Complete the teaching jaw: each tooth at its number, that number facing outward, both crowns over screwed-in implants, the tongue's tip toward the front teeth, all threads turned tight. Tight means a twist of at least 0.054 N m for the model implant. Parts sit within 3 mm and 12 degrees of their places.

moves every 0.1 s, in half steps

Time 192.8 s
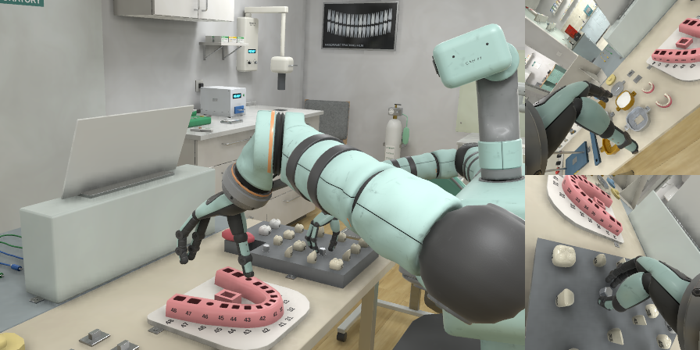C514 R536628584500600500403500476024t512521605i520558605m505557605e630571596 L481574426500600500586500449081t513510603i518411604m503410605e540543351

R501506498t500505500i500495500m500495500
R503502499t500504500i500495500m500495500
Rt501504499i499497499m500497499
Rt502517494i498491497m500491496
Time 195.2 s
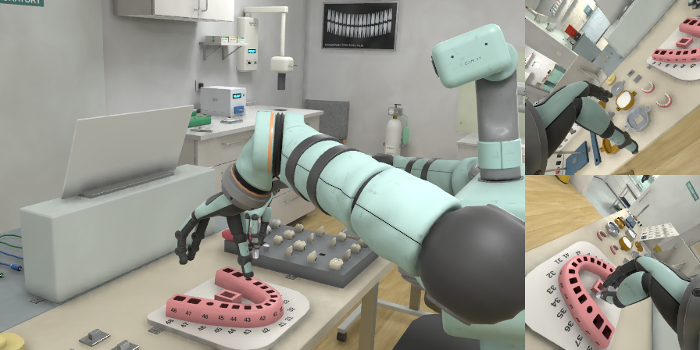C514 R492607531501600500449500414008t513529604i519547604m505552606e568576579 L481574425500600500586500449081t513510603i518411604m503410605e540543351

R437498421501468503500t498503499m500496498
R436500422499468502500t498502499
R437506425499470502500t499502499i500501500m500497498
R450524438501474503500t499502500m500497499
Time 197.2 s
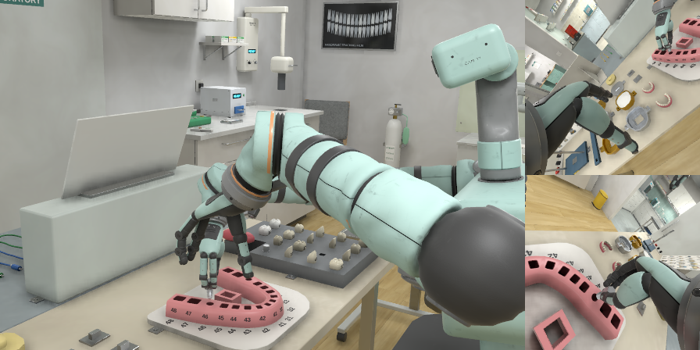C514 R472618507500600500481500402009t513528604i520548604m505552605e545577544 L481574425500600500586500449081t513510603i518411604m503410605e540543351

R504516501497500501500t500510497i499497499m500493497
R504522501
R503522502494500501500t500507498i500499500m500494498
R503518502t500504499i500501500m500495498
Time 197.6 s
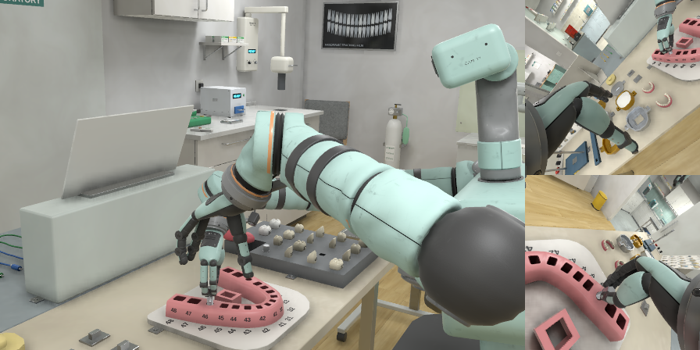C514 R472623507500600497481497402008t513528604i519547604m506551606e546580543 L481574425500600500586500449081t513510603i518411604m503410605e540543351

R504510501t500503499m500496498
R504506501t499502499i500501500m499496498
Rm499497499
Ri501501501
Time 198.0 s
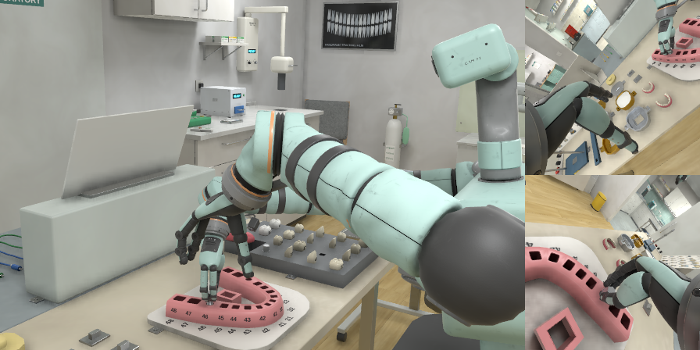C514 R472625507500600497482497402010t513527604i519548604m505551605e546582543 L481574425500600500586500449081t513510603i518411604m503410605e540543351

Rt500506499i500499500m500496499
Rt500509498i500498499m500495498
R502498501501526498500t500508498
R502498501501570498500t500506499m500496499e532510576
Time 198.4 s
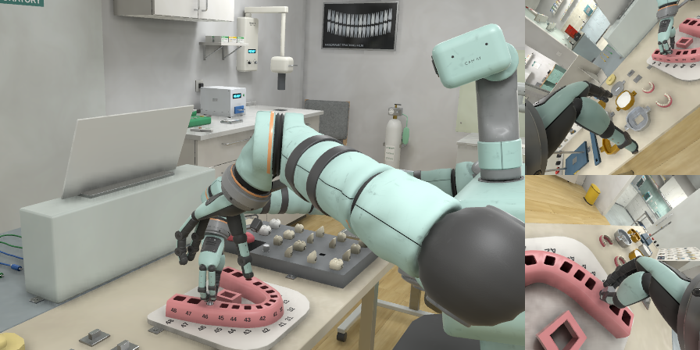C514 R472625507500600498466498406009t513528604i520547604m505551605e547582546 L481575425500600500586500449081t513510603i518411604m503410605e540543351

R502496501499598497500t499504499i500501501
R503498502498608499500t498503499m500497499
R502498501498610499500t498502499
R502498501497608498500t499501500
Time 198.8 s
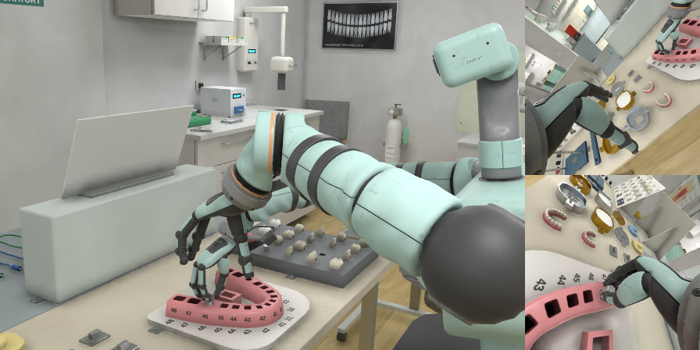C514 R472625506501600498408500460010t513528604i520549605m506553606e553577560 L481574425500600500586500449081t513510603i518411604m503410605e540542351

R502498501498608499500i500500499
R501496503499610497500t500501500m500496499
R502496504499610497500
R503496502501612498500
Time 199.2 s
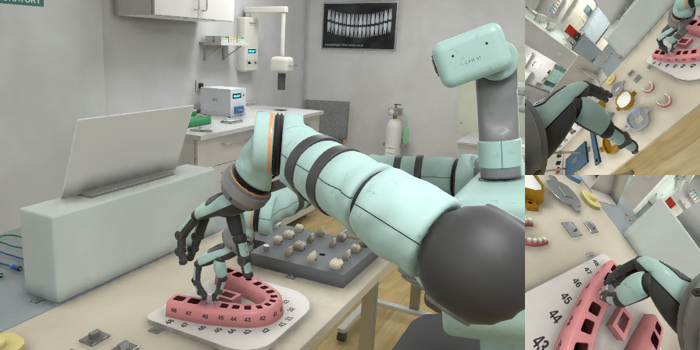C514 R471625507501600496409502540011t513527605i520550605m506552606e548570553 L481575425500600500586500449081t513510603i518411604m503410605e540542351

R503496502502610497500t500501500m500498499
R502496501502610497500t499500500i500499500m500501500
R504494501504586498500t499500500i500501500
R506494499504540501500t500499500i500502500m500503500
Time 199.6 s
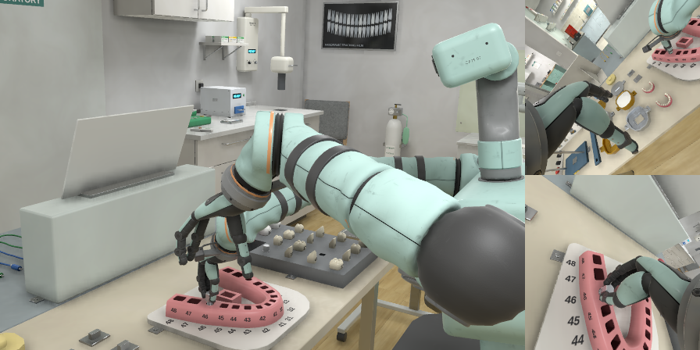C514 R471625507500600497455503589013t513526605i520551605m506554606e542568533 L481575425500600500586500449081t513510603i518411604m503410605e540542351

Rt500498500i500502500m500503500
Rt500497500i500503500m500503500
R504496501500500500500t500495499i500506500m500504499
R504496501500480500500i499507500
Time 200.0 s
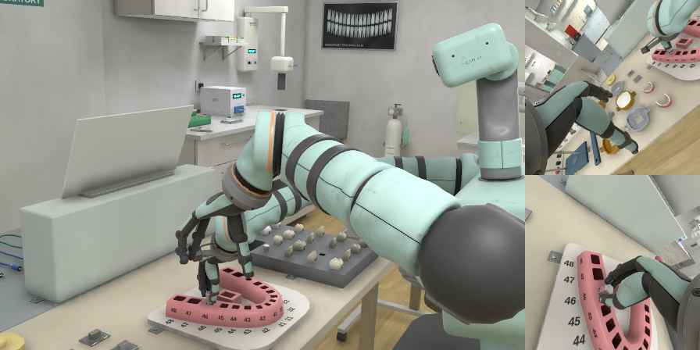C514 R471625507500600497454502589021t513523605i520555605m506557606e542568531 L481574426500600500586500449081t513510603i518411604m503410605e540542351

R502498501499436502500i500504500m499501499e512500565
R502498501501404503500i500501500
R505496503501392503500
R505496503498388503500
